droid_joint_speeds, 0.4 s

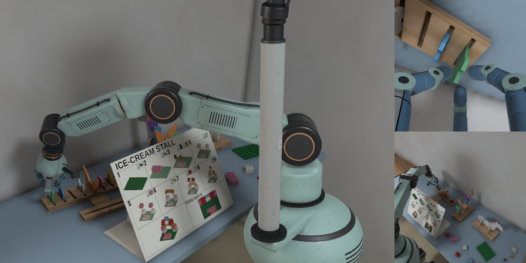R joints -35 68 43 -24 52 -32, 630 382 80, 33 -7 -94, 19 98 -1, 27, tips 0 -22 146, 18 10 146, -18 11 146. Torso joints 284. Base. Camera -544 1040 900, 59 -69 -42, -74 -67 6

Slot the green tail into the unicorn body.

[0.02, 0.14, -0.17, 0.01, 0.02, -0.03, 0.89, 0.000, 0.015, 0.000, -0.011, -0.007, 0.001, 0.014, -0.008, 0.000, 0.000, 0.000, 0.000, 0.000]
